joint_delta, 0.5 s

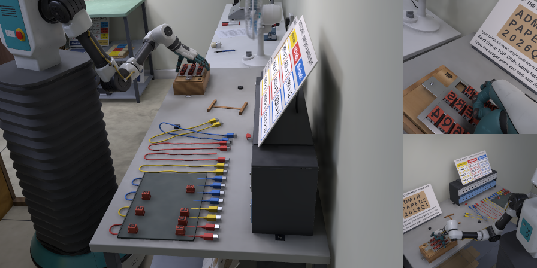R joints 14 12 100 -13 -85 57, 501 -358 915, 15 11 -98, 57 -82 -1, 85, tips 14 -12 123, 20 42 63, 4 133 118, -15 130 110, -38 123 85. Torso joints 403. Base. Camera -1029 -1368 1570, 74 47 -48, 51 -86 -7

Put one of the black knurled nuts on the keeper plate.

R535509547511421477499t500500500i500500500m500501500r500500500 B500500500
